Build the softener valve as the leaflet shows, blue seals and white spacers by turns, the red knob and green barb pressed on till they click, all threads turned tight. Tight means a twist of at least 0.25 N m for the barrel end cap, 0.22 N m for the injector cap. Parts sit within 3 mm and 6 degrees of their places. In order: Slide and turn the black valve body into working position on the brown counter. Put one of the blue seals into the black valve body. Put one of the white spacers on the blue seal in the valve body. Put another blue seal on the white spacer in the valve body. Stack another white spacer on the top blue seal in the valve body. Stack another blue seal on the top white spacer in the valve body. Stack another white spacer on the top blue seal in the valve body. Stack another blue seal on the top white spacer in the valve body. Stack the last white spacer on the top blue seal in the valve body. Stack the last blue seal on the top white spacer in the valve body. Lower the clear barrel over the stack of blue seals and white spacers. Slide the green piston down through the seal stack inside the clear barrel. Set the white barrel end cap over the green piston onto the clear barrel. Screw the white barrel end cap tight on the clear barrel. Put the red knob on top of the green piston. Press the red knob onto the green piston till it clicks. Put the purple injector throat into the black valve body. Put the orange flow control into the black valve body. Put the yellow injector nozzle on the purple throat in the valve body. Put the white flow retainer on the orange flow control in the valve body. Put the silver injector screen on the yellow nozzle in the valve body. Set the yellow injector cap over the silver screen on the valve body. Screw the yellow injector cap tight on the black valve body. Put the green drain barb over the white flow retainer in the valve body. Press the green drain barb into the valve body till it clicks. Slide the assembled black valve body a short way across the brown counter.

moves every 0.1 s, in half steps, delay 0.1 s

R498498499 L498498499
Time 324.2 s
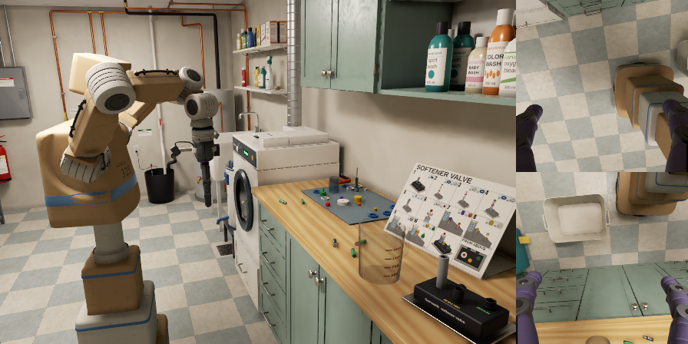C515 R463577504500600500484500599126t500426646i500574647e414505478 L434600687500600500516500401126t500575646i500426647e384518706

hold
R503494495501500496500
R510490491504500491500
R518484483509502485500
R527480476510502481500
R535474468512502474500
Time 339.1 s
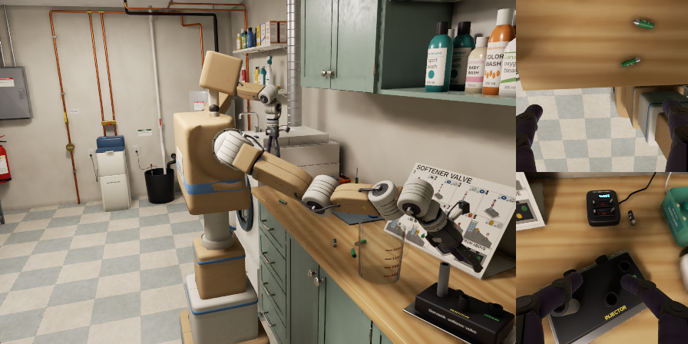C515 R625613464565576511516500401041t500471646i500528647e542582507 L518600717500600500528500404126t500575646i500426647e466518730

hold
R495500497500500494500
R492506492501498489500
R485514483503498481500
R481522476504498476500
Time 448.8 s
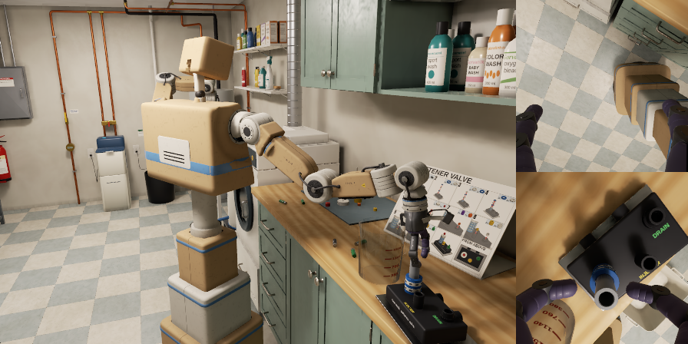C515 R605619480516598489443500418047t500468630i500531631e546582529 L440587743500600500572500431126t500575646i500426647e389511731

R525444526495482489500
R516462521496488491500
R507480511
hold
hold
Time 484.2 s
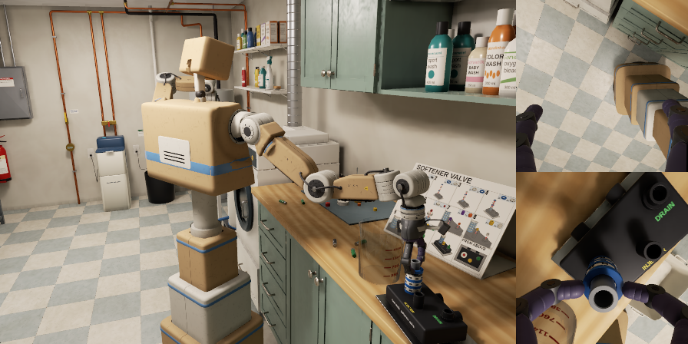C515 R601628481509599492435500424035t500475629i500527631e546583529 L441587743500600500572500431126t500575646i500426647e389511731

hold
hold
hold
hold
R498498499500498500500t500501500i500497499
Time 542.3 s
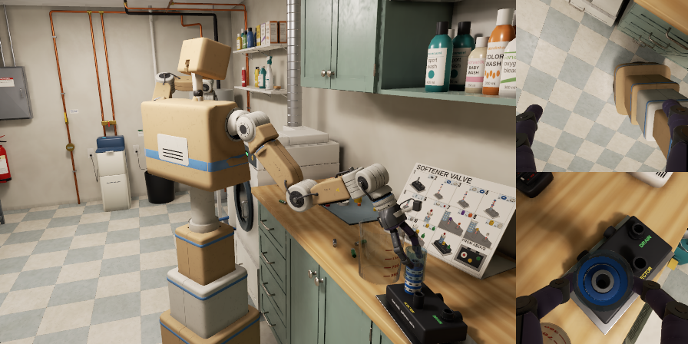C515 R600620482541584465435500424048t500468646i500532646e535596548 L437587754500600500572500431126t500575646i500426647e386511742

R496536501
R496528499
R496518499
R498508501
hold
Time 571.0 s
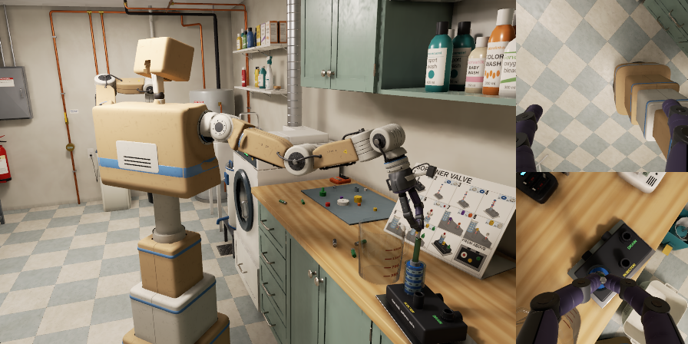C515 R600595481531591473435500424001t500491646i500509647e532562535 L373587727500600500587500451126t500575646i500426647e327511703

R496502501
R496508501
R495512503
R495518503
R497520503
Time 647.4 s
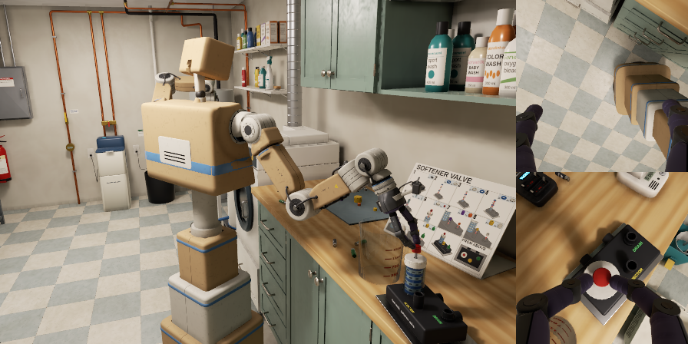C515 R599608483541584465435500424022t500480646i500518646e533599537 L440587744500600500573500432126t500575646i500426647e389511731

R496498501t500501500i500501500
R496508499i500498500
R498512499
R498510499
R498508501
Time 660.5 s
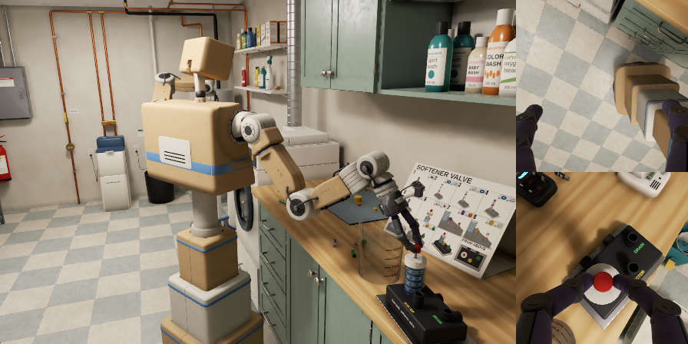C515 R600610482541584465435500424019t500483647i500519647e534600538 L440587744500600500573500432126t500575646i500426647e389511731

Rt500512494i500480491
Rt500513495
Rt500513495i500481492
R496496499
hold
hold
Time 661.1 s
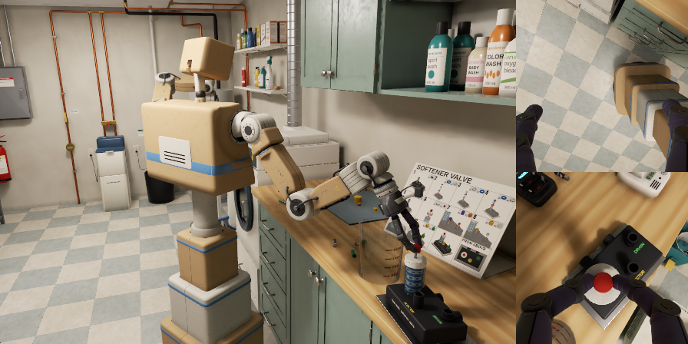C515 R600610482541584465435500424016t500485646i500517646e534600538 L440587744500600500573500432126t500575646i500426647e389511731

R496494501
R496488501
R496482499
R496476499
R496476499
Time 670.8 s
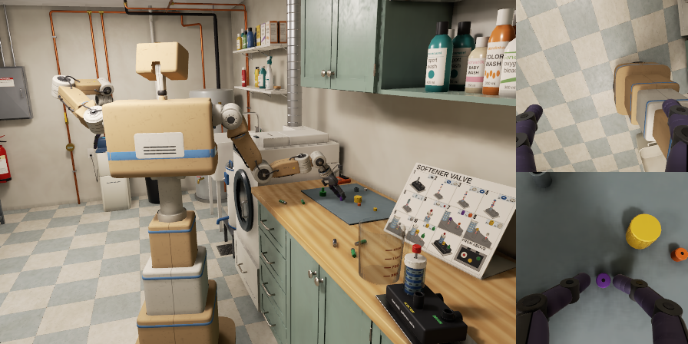C515 R598649699551584518533500406024t500479646i500520647e502609677 L308588744500600500600500502126t500575646i500426647e280511699

hold
hold
R500496500
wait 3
Rt500505500i500495500
hold
Rt500505500i500495500
Rt500505500i500495500
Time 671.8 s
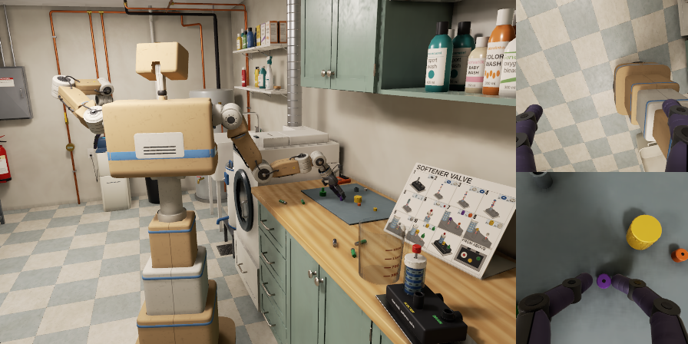C515 R599649699551584518533500406017t500483646i500517647e502608677 L308588744500600500600500502126t500575646i500426647e280511699

Rt500506500i500495500
Rt500502499i500496499
Rt500504498i500491496
Rt500507496i500486493
R498494499t500509496
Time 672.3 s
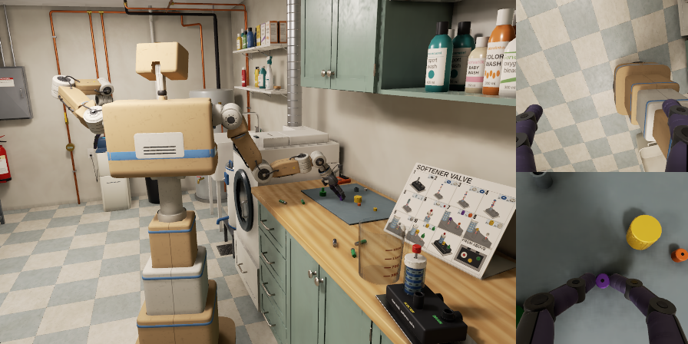C515 R599649699551584518533500406012t500486646i500514647e502608677 L308588744500600500600500502126t500575646i500426647e280511699

R498490499t500510496i500487495
R499484498500498500500
R501474498
R499466498501496498500i500486495
R499462498501494498500
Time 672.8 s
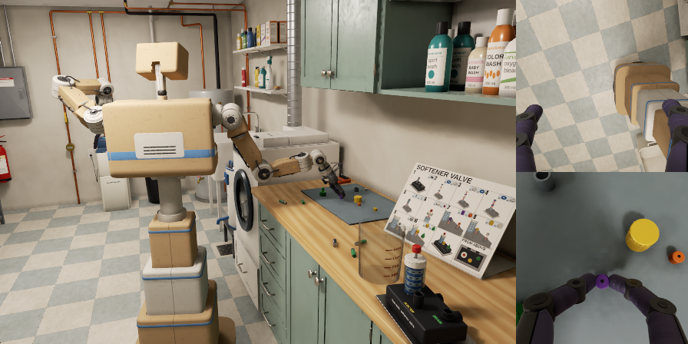C515 R599646699551584518534500406011t500486646i500514647e503608677 L308588744500600500600500502126t500575646i500426647e280511699

R501450498503490497500
R503434497503484495500
R503416497504478491500
R504402499506472490500
R506394498506468490500
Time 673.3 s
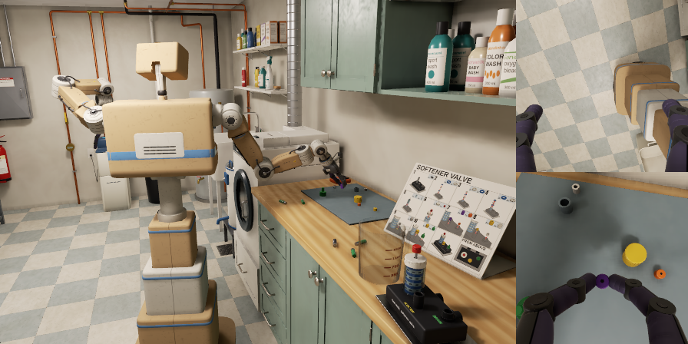C515 R599631699553581526545500411011t500486646i500514647e505606682 L308587744500600500600500502126t500575646i500426647e280511699

R507388496508466490500
R507390496510468489500
R507396496508468490500
R505410497506472492500
R503436497507480496500e538446517
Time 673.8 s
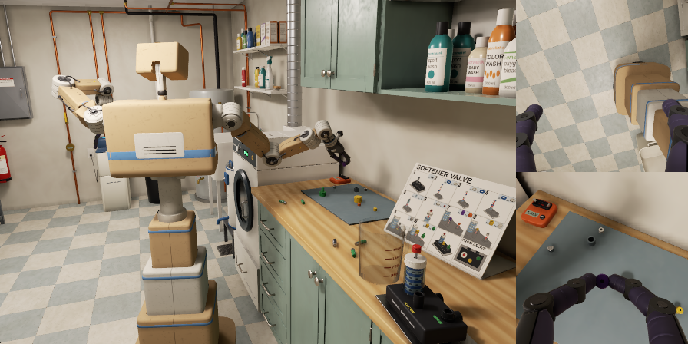C515 R601604700549573547569500428011t500486646i500514647e517591694 L308588744500600500600500502126t500575646i500426647e280511699

R501462498505488497500
R499482498
hold
hold
hold
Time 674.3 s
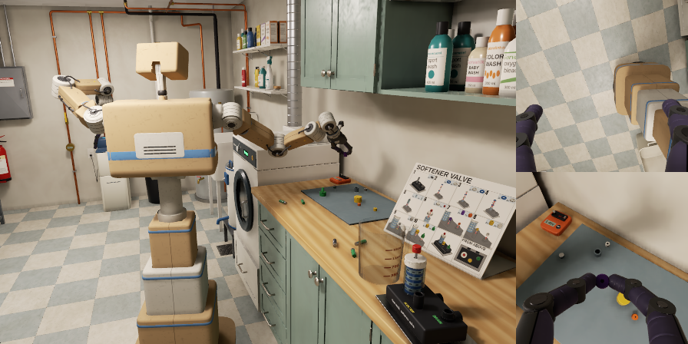C515 R602595700546570554576500435011t500486646i500514647e522583697 L308588744500600500600500502126t500575646i500426647e280511699

B500499498
B499496492
B498493482
B497489472
B497484463
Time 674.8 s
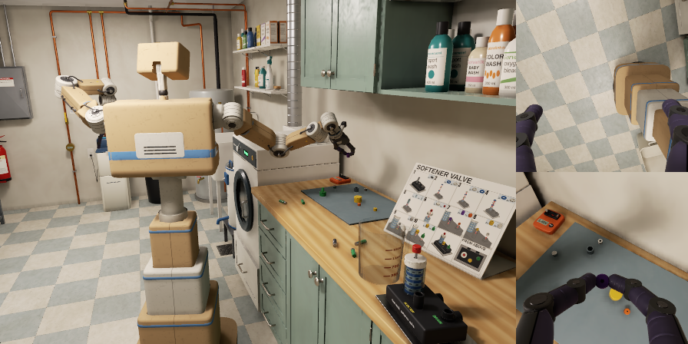C515 R605594692548570552573500432011t500486646i500514647e525583693 L313588747500600500600500499126t500575646i500426647e283511702

B496480455
B494477447
B493474439
B492471432
B492470428
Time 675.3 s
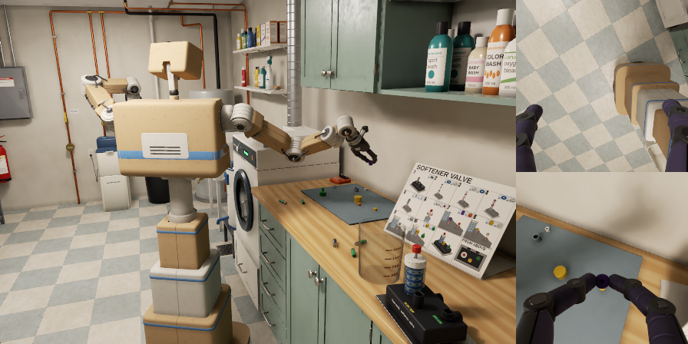C515 R620595649557570542559500419011t500486646i500514647e540583668 L344588759500600500598500480126t500575646i500426647e304511719

B491468423
B490466420
B490465417
B490465417
B490465418
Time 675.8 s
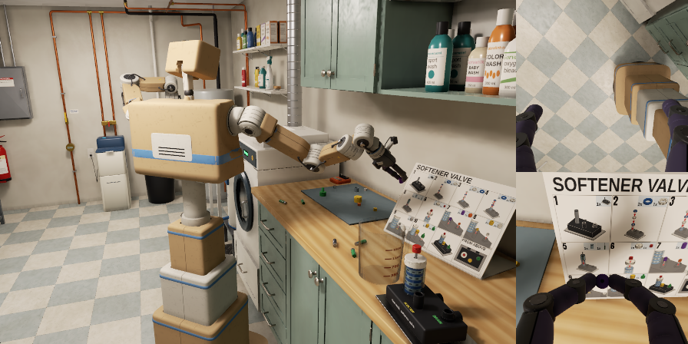C515 R627595581567570524534500406011t500486646i500514647e555583622 L394587765500600500588500452126t500575646i500426647e343511739

B490465418
B490466420
B491469426
B492471430
B493473436
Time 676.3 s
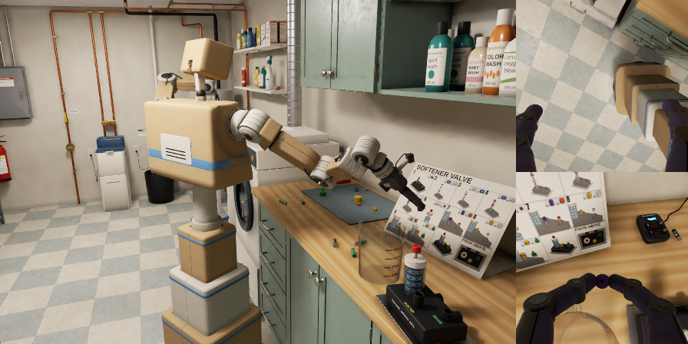C515 R613595513571570504505500400011t500486646i500514647e557583573 L443587757500600500570500429126t500575646i500426647e387511746

B493475442
B494479450
B496482458
B497486467
B498490476
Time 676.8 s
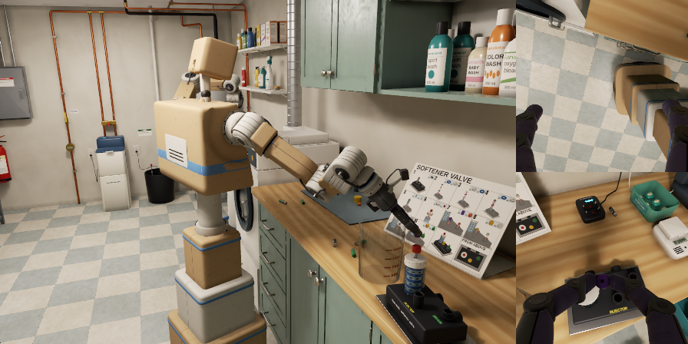C515 R594595472570570490486500401011t500486646i500514647e549583540 L473587744500600500556500417126t500575646i500426647e418511744

B498494486
hold
hold
hold
hold
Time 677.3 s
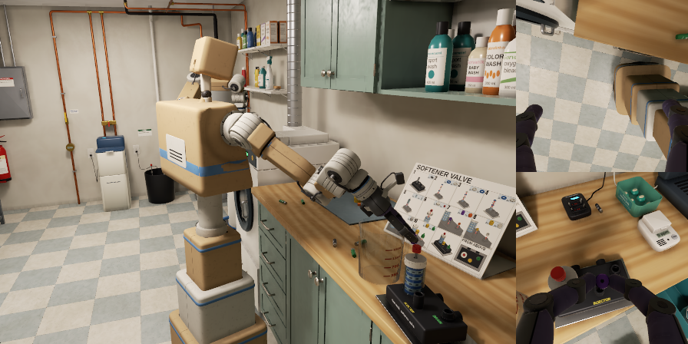C515 R589595465570570487482500402011t500486646i500514647e546583532 L478588741500600500553500415126t500575646i500426647e425511742

hold
hold
hold
hold
R498506501501496502500
R498522499502490506500
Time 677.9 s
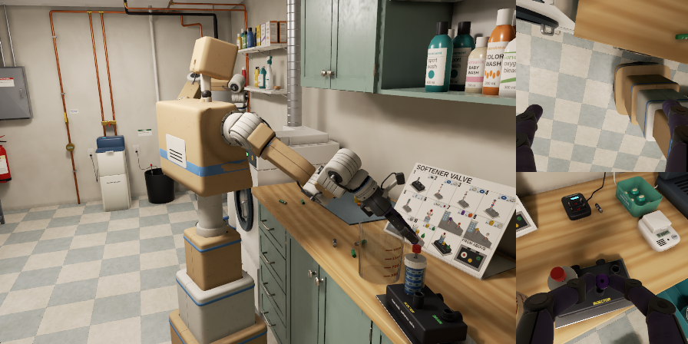C515 R589595465570570487482500402011t500486646i500514647e546583532 L478587741500600500553500415126t500575646i500426647e425511742

R498542494501484510500
R498558494502478514500
R498570492500474516500
R500578492500472516500t500508497i500485494
R500578494498474515500
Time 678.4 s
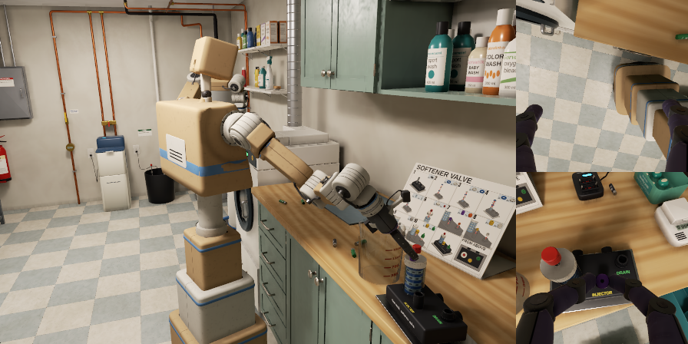C515 R590608464563577499499500400011t500486646i500514647e542585527 L478587741500600500553500415126t500575646i500426647e425511742

R499574496497478513500
R497556497499486511500
R498534499500492506500
R498516501499496502500
hold
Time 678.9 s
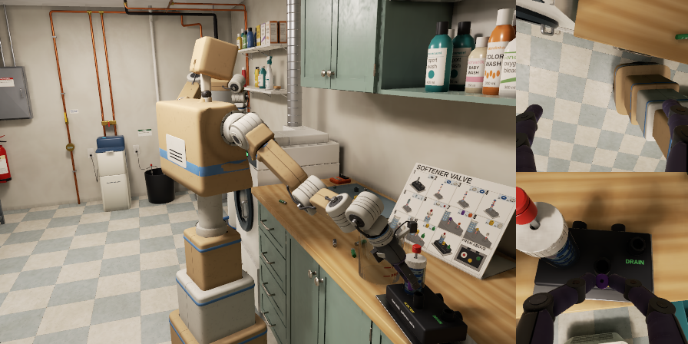C515 R590626463554584509516501401011t500486646i500513647e536586520 L478587741500600500553500415126t500575646i500426647e425511742

hold
hold
R502496501
R509498504
R517498504
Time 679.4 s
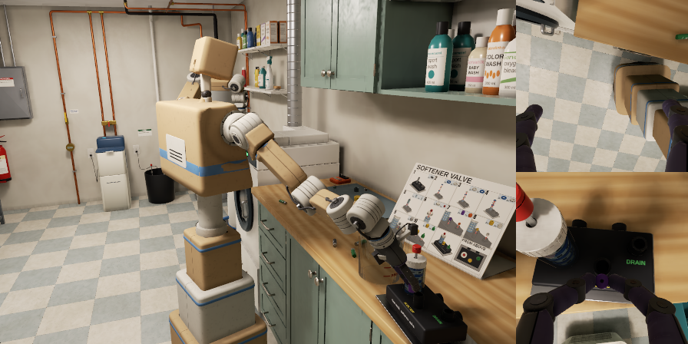C515 R591626463554584509516500401011t500486646i500513647e536586520 L478587741500600500553500415126t500575646i500426647e425511742

R524500504
R517500504
R511502501
R502504501
R500506500
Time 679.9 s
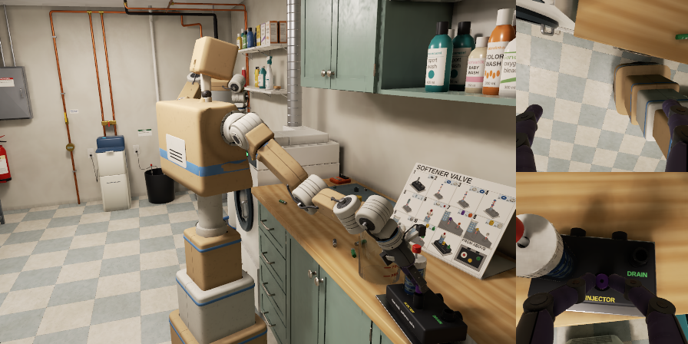C515 R596628464554584509516500401011t500486646i500513647e537585519 L478587741500600500553500415126t500575646i500426647e425511742

R498510501
R496510501
R496508501
R498504501
hold
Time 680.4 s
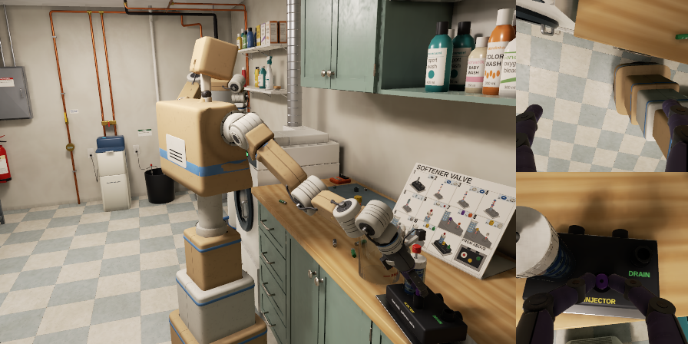C515 R596630464554584509516500401010t500486646i500513646e536586519 L478587741500600500553500415126t500575646i500426647e425511742

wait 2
R496496501
R496492501
R496484501
R496476499
R490476501
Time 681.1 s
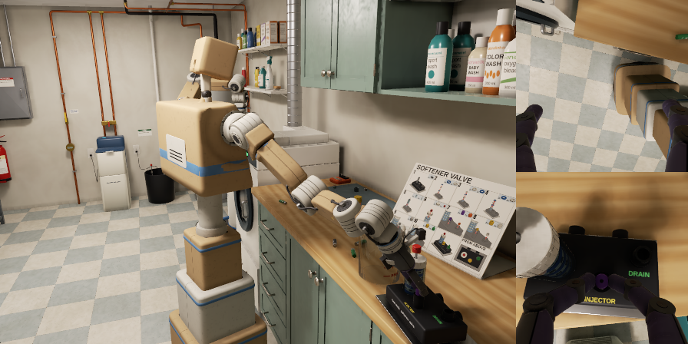C515 R596629464554584509516500401011t500486646i500513646e536586520 L478587741500600500553500415126t500575646i500426647e426511742

R484482500
R477488498
R474494496
R479496497
R485496498
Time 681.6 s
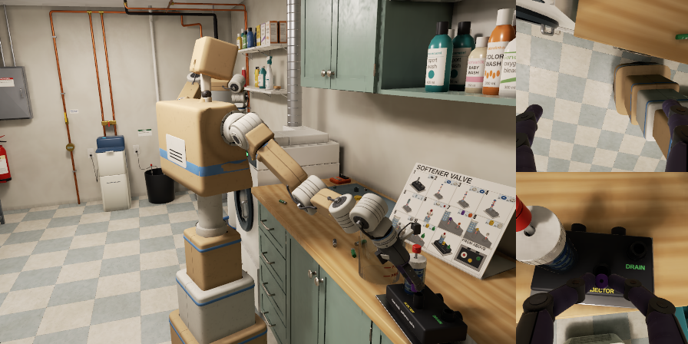C515 R592626463554584509516500401011t500486646i500513646e536586520 L478587741500600500553500415126t500575646i500426647e425511742

hold
hold
hold
R502498501
R509498504
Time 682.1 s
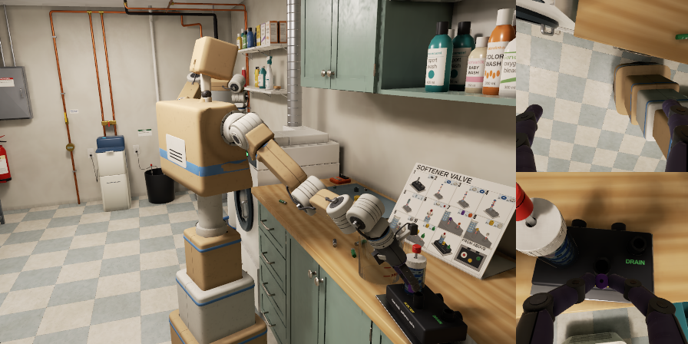C515 R590626463554584509516500401011t500486646i500513646e536586520 L478587741500600500553500415126t500575646i500426647e425511742

R517500504
R522500505
R517502504
R509502502
R502506501
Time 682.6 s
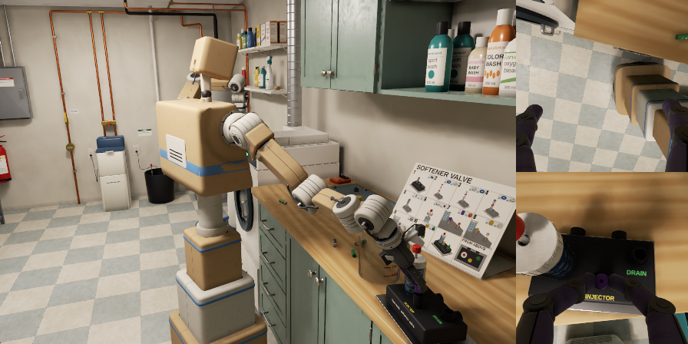C515 R595627464554584509516500401011t500486646i500513646e537585520 L478587741500600500553500415126t500575646i500426647e425511742

R499508502
R498510501
R498510501
R496506501
R496504501
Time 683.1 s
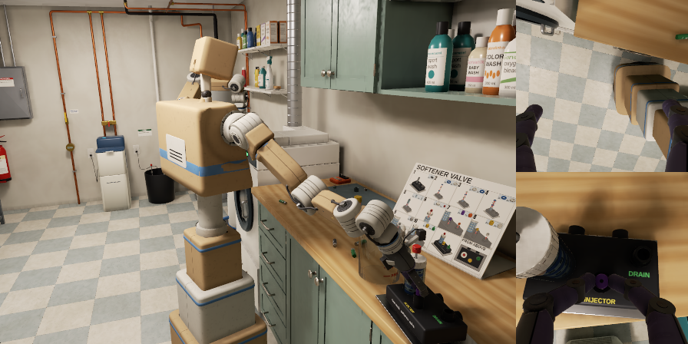C515 R596630464554584509516500401011t500486646i500513646e536586519 L478587741500600500553500415126t500575646i500426647e425511742

hold
hold
hold
Rt500505498i500493497
R496498501500498500500t500499500i500499500
Rt500498500i500502500
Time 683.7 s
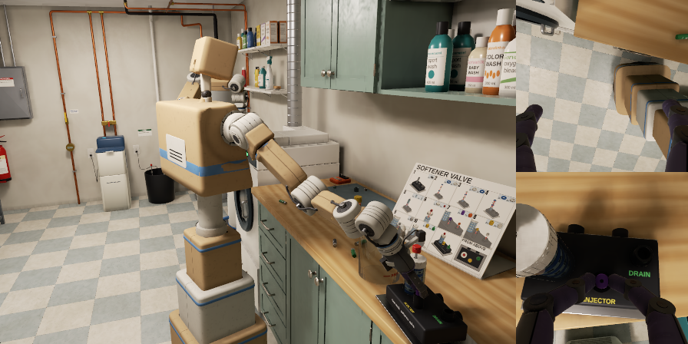C515 R596631464554584509516500401011t500486646i500513647e536586519 L478587741500600500553500415126t500575646i500426647e425511742

R498494501500500500500t500496500i500504500
R498488501t500495500i500507500
R496476499501502498500
R491454498501506496500
R489434499502508491500i500501500
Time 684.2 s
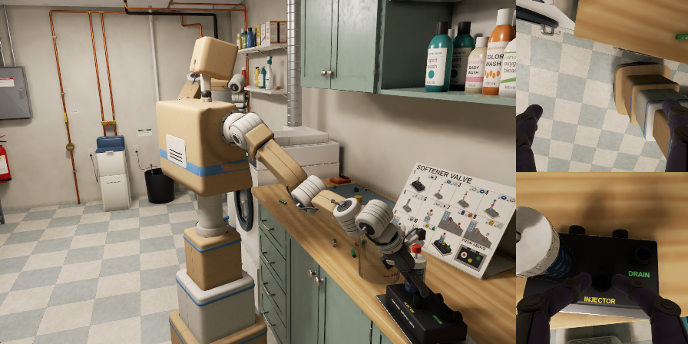C515 R596629464554584509516500401023t500480646i500519647e536586520 L478587741500600500553500415126t500575646i500426647e425511742

R494418508503512487500
R498408515502518483500
R504406524501524481500
R508410529501524481500
R507434525500518485500
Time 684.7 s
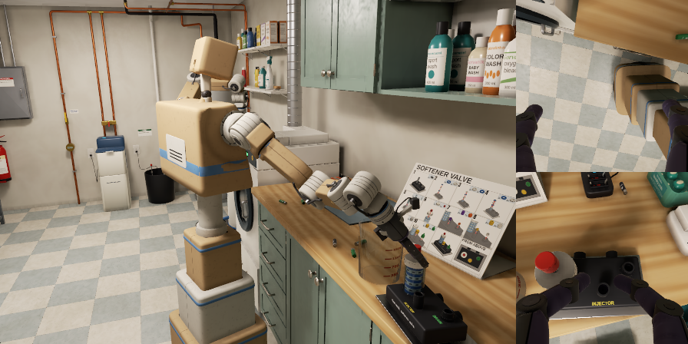C515 R595608466565576501502500400025t500479646i500520647e543584528 L478587741500600500553500415126t500575646i500426647e425511742

R505456517499512490500
R500478508
hold
hold
hold
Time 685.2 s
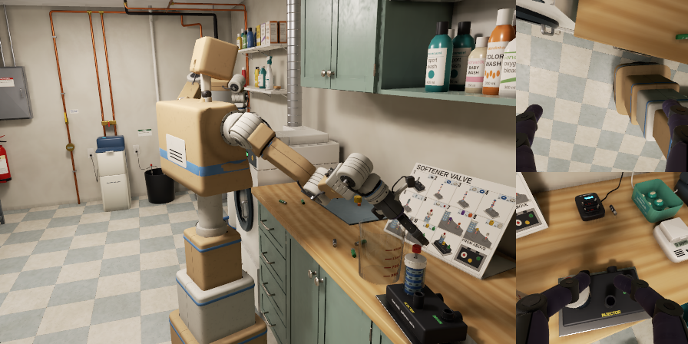C515 R597598470570571494492500400025t500479646i500520647e547584534 L478587741500600500553500415126t500575646i500426647e425511742

hold
B501503506
B503509516
R497494503499500498500 B506516527
B508522539
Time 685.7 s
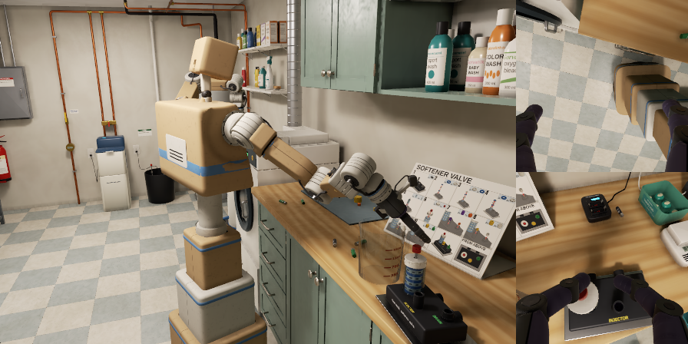C515 R601599476570571497495500400025t500479646i500520647e548584537 L474587744500600500555500417126t500575646i500426647e422511743

B509528549
B510534559
B511538566
B512541572
B513544577
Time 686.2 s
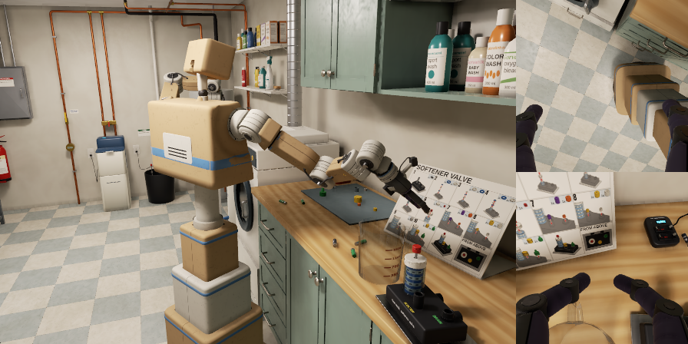C515 R621598528570571511516500401025t500479646i500520647e556584573 L441588764500600500571500430126t500575646i500426647e394511751

B514545579
B514547582
B513545578
B513544577
B512542573
